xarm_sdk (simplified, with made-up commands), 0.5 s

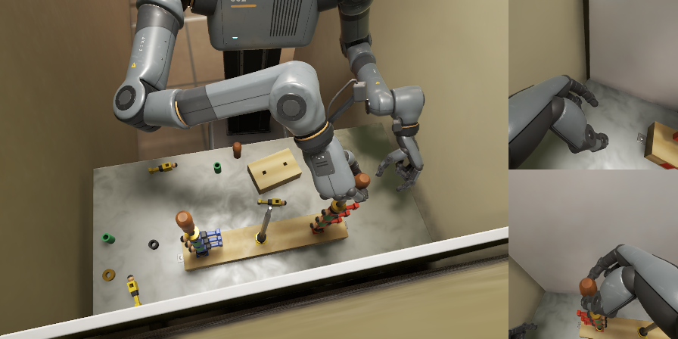R 579 121 412, -6 64 -77, 99 -6 -13, 13, tips 17 25 123, 25 64 125, 6 45 64, -14 43 57. L 481 338 150, 38 -43 -82, -63 -77 12, 32, tips 17 -13 123, 27 -80 125, 6 -44 75, -13 -40 66. Camera 770 -117 949, -40 8 -91, 10 99 4
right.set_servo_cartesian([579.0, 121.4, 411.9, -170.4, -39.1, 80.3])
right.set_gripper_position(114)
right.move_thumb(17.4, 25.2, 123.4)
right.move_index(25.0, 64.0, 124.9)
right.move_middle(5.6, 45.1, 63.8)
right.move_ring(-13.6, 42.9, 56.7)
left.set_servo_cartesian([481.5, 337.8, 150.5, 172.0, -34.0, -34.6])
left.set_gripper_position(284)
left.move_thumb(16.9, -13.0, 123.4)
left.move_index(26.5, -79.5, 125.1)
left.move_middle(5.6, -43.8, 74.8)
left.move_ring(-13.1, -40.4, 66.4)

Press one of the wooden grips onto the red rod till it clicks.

right.set_servo_cartesian([578.8, 120.7, 398.1, -170.4, -39.2, 80.3])
right.set_gripper_position(0)
right.move_thumb(20.7, 40.4, 119.4)
right.move_index(24.1, 48.3, 119.7)
right.move_middle(5.6, 45.2, 63.7)
right.move_ring(-13.5, 43.0, 56.7)
left.set_servo_cartesian([481.3, 336.6, 151.1, 172.0, -34.0, -34.7])
left.set_gripper_position(283)
left.move_thumb(17.1, -12.8, 123.4)
left.move_index(26.2, -79.6, 125.1)
left.move_middle(5.6, -43.8, 74.9)
left.move_ring(-13.3, -40.3, 65.9)
